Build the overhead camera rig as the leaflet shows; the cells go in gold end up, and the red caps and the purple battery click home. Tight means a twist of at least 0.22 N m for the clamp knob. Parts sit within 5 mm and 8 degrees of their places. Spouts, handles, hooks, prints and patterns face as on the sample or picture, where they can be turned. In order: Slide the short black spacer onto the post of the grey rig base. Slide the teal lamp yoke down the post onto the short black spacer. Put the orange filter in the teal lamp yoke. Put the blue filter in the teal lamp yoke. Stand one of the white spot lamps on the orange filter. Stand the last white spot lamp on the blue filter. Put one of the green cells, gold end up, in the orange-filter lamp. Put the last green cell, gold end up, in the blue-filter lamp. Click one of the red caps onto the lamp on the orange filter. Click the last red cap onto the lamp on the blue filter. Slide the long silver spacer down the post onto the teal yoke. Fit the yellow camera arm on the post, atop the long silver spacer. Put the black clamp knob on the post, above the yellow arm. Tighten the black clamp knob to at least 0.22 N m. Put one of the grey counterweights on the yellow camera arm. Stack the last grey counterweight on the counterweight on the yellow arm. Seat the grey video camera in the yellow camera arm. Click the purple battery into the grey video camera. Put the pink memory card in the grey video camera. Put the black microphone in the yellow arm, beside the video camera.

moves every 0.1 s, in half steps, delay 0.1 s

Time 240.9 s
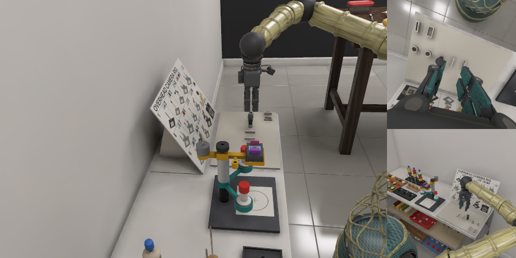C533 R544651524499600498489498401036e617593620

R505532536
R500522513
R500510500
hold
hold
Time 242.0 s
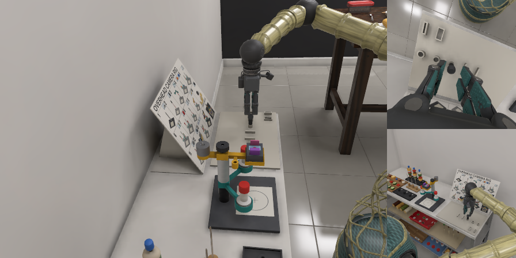C533 R545661529500600499489499401036e619597623

R501540498
R501524498
R501510498
hold
R500500500
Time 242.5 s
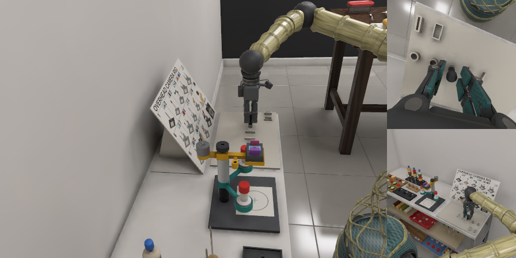C533 R545668529500600499489499401036e619600623

R500500500500500500477
hold
hold
hold
hold
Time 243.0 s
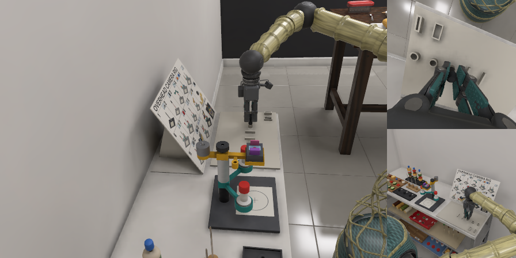C533 R545668529500600499489499401018e619600623

R500498500500500500493
hold
R500500497500500500504
R500500497
hold
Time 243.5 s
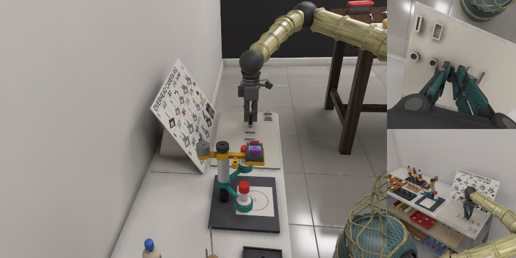C533 R545668529500600499489499401018e619600623

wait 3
R500486500
R501468498
R499446492e498480493
R496432479e489474484
R489432452500498500500e473472469
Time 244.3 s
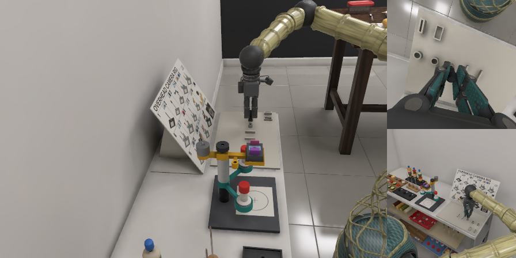C533 R545660528500600499489499401018e618595622

R482440424502494501500
R476450406502492501500
R475456401500490500500
R478458400500490500500
R476458399499490502500
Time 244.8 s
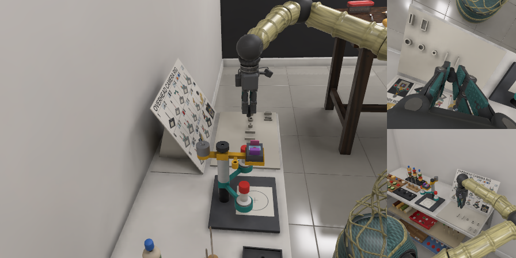C533 R539646506500600500495500400018e604587604

R477458397499490502500e448480420
R477460397499490502500
R476460399499490502500
R476460399499490502500
R476460399499490502500
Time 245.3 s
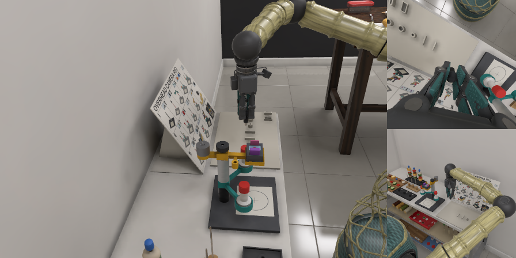C533 R533634479500600499504499400018e591580581

R478458400499490502500
R478458400500490503500
R478458400500490503500
R476460399499490502500
R475460401499490502500
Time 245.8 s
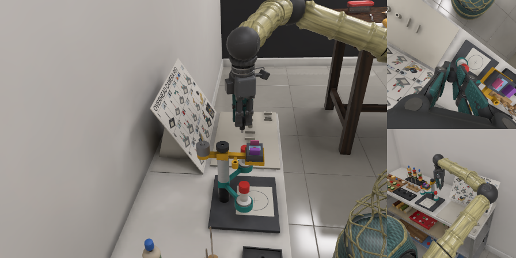C533 R526623452499600500514500401018e583575555

R478458400499490502500
R478458400500490503500
R478462403500492503500
R479472409
R483498430499498502500
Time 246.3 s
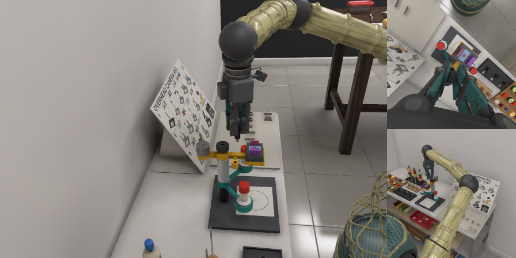C533 R520613426499600499522500402018e580571527

R489524454499498502500
R494532478
R496524495
hold
R502502501
